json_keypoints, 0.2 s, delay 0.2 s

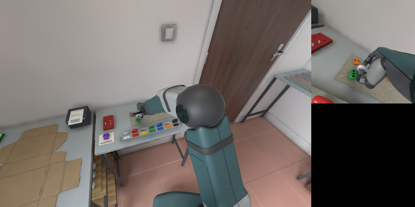R 545 357 51, -1 22 -98, 94 34 6, 2, tips 17 34 107, 19 56 108, 6 44 63. Base. Head 7 44. Camera 22 183 683, 71 9 -69, 12 -99 0
{"arm": {"points": [546.1, 330.8, 168.5, 534.6, 353.1, 50.7, 555.0, 360.4, 52.1], "thumb": [17.4, 33.7, 106.6], "index": [18.6, 56.5, 108.2], "middle": [6.2, 44.4, 63.4]}, "base": [0.0, 0.0, 0.000], "head": [0.124, 0.767]}

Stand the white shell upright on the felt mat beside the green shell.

{"arm": {"points": [571.6, 321.8, 129.0, 564.9, 338.8, 10.0, 583.5, 345.9, 11.7], "thumb": [17.7, 38.6, 104.5], "index": [19.6, 50.9, 105.3], "middle": [6.2, 44.5, 63.4]}}
